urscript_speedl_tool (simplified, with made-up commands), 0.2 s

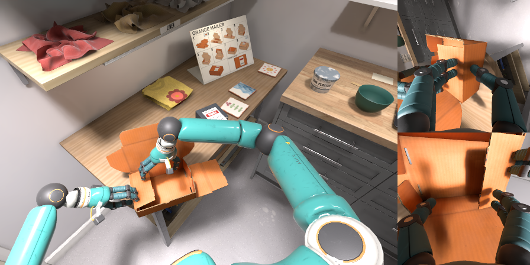R -134 685 404, -25 97 -2, -89 -23 -40, 106, tips 0 -62 146, 12 61 147, -12 61 147. L -222 709 305, 70 67 26, -63 75 -21, 23, tips 0 21 146, 12 -20 147, -12 -19 146. Base. Camera 1582, 1 76 65, 100 -2 0

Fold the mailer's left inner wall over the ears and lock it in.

right: speedl(in_tool([0.003, -0.022, 0.059, 0.00, -0.03, -0.01]), a=5)
right: rq_move(49)
right: set_thumb([0.000, 0.007, -0.004])
right: set_index([0.000, 0.001, -0.004])
right: set_middle([0.000, -0.003, -0.004])
left: speedl(in_tool([0.000, 0.000, 0.000, 0.00, 0.00, 0.00]), a=5)
left: rq_move(213)
left: set_thumb([0.000, 0.000, 0.000])
left: set_index([0.000, 0.000, 0.000])
left: set_middle([0.000, 0.000, 0.000])
set_base([0.000, 0.000, 0.00])
